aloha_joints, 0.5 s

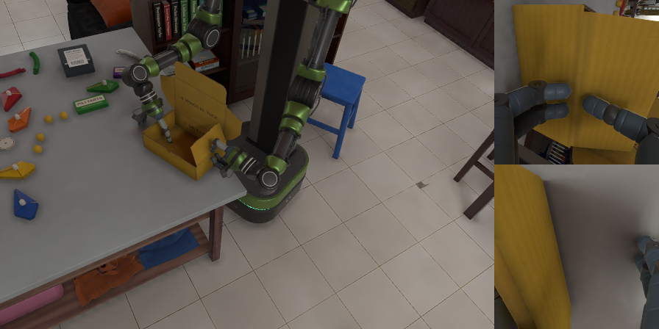R joints 1 13 80 41 -94 91, 544 -155 764, 0 1 -100, 1 -100 -1, 126, tips 0 -75 146, 12 74 146, -12 74 146. L joints 16 17 54 100 -107 74, 528 117 833, 5 -90 -43, 2 -43 90, 12, tips 0 15 128, 12 -14 130, -12 -14 130. Torso joints 619. Base. Camera 1217 701 1886, -54 -34 -77, -62 78 9
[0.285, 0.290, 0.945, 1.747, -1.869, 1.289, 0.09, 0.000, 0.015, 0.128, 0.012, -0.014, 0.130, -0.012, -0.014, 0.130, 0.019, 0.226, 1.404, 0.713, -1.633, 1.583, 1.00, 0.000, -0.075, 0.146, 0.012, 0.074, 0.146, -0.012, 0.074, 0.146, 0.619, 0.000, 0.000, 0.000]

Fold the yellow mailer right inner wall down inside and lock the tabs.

[0.253, 0.234, 1.125, 1.612, -1.785, 1.375, 0.12, 0.000, 0.018, 0.132, 0.012, -0.014, 0.130, -0.012, -0.014, 0.130, 0.007, 0.225, 1.378, 0.684, -1.609, 1.584, 0.93, 0.000, -0.071, 0.148, 0.012, 0.072, 0.147, -0.012, 0.072, 0.147, 0.617, 0.000, 0.000, 0.000]
